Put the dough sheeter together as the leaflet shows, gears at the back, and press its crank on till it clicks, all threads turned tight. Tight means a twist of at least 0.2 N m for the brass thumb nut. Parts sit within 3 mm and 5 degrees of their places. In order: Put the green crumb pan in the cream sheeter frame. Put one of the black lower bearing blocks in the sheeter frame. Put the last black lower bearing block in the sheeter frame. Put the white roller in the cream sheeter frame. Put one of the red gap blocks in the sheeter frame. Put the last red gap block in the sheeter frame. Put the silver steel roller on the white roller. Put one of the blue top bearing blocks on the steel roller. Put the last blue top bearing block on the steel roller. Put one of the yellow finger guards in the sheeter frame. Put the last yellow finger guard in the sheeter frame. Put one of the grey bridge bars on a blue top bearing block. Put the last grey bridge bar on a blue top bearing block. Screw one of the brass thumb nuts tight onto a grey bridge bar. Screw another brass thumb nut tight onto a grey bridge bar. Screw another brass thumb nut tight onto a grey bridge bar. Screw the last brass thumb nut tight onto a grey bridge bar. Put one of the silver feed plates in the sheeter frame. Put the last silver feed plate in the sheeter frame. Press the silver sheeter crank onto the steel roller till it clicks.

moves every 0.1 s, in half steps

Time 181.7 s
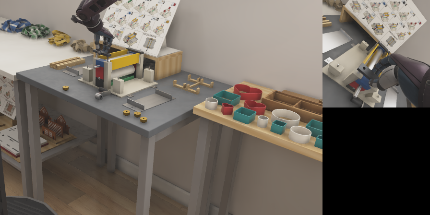C524 R449606631501600500560500580015t513526605i520554605m506553605r492535547l482535543e473525571

R498510499499500497500
R498510499
R498508499
R497506501
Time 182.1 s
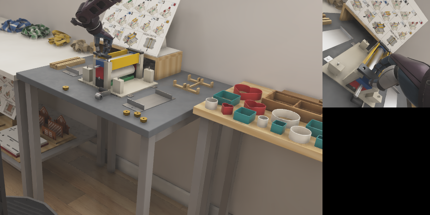C524 R449609631502600499560499580015t513526605i520554605m506553605r492535547l482535543e472526571

hold
hold
hold
R498508499
R498516499
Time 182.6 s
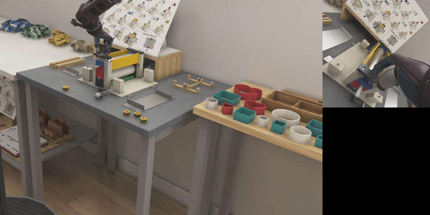C524 R449610631503600499560499580015t513526605i520554605m506553605r492535547l482535543e472527572

R496518499
R498512499
R498506499
hold
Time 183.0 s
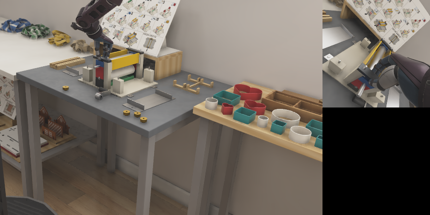C524 R449613631502600499560499580015t513526605i520554605m506553606r492535547l482535543e472528573

hold
Rt501514496i499494498m499492497r500501500
Rt500505499i500498500m500497499
Rt500499500i500501500m500501500r500499500
Rt500497500i500503500m500503500r500499500
Rt500495500i500505500m500505500
Rt500492499i500508500m500507499r500500503l500498502
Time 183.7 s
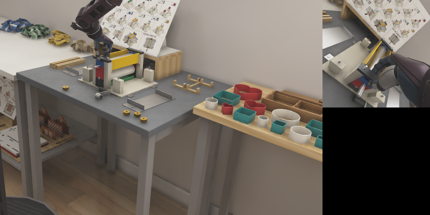C524 R449613631502600499560499580021t513523605i520556605m506556606r492535547l482535543e472528573

Rt500495499i500504500r500499503l500498504
Rt500497500m499503500r500499506l500499503
Rm499500500l500500502
Rl500500501
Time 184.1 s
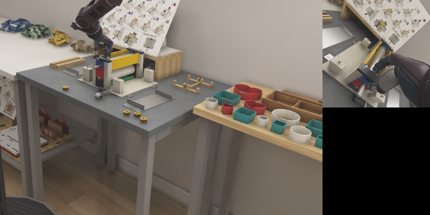C524 R449613631502600499560499580031t513517605i520561605m505561605r492534553l482533546e472528573

Rt500501500r500500502l500500501
Rl500500501
Rr500500502l501500501
Rl501499503
R497488501t500497500i500503500m500503500
R497470501
